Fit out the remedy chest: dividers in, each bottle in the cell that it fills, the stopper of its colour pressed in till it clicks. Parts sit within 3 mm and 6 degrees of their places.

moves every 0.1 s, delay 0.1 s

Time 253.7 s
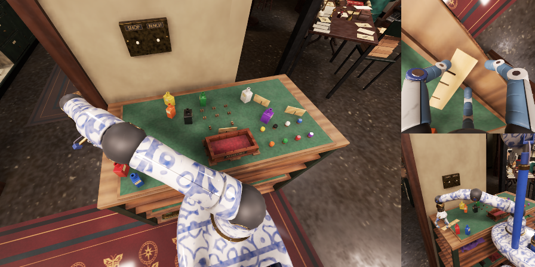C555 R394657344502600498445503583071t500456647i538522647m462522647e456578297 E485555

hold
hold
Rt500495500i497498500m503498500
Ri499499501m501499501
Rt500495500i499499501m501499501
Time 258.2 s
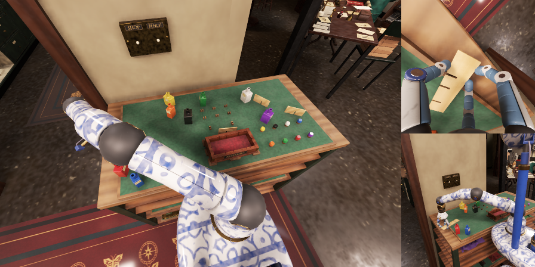C555 R394658345499600501446499584043t500455647i518513648m482512648e456575295 E485555

R502492500
R504493502
R507495505
R509496506
R509497506
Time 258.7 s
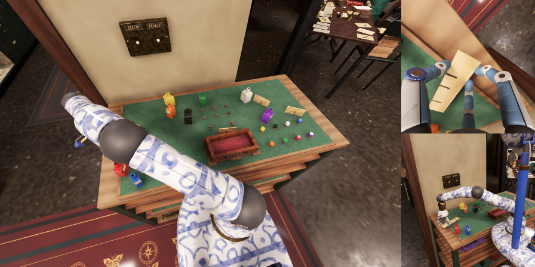C555 R397654347499600501446499584043t500455647i518512648m482512648e458573295 E485555

R506499504
hold
hold
hold
hold
R510496499
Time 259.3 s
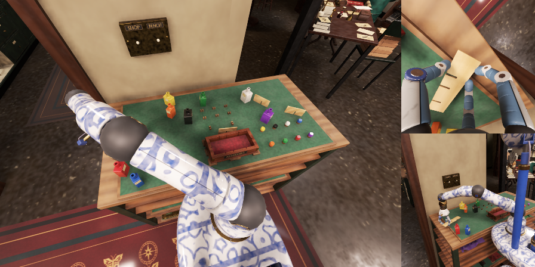C555 R399653348500600501446499584043t500455647i518512648m482512648e459571296 E485555

R520490498
R529485497500499500500
R535484496500498500500
R538483495500496499500
R538483494499494499500e524472488
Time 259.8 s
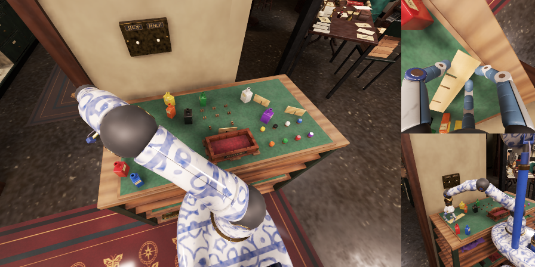C555 R413646346499600502445498583043t500455647i518512648m482512648e467559292 E485555

R539485494499491499500
R540486494500489499500
R541486493500486499500
R542487492500484498500
R544488490500482498500
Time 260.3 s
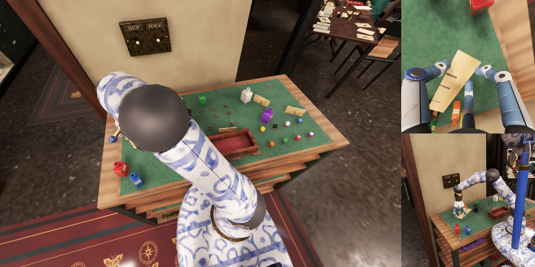C555 R435638343499600501428498570043t500455647i518512648m482512648e483544287 E485555

R544490490500481498500
R544491489500482498500
R544492489499482499500
R545493488499481499500
R545493488500481498500
